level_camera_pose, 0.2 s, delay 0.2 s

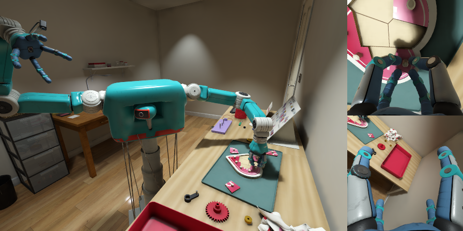R -403 -9 531, 77 53 -36, -49 12 -87, 126, tips 0 -73 123, 72 0 123, 0 72 123, -72 0 123. L 403 516 691, 0 100 0, 94 0 34, 21, tips 0 17 123, 17 0 123, 0 -17 123, -18 0 123. Base. Camera 570, -1 33 94, 100 4 0
R399498383577553464451512413126t500500500i500500500m500500500r500500500 L601629423500600500594500534021t500500500i500500500m500500500r500500500 B500500500

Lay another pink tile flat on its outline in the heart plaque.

L610625441500600500585500553023t500501500i501500500m500499500r499500500
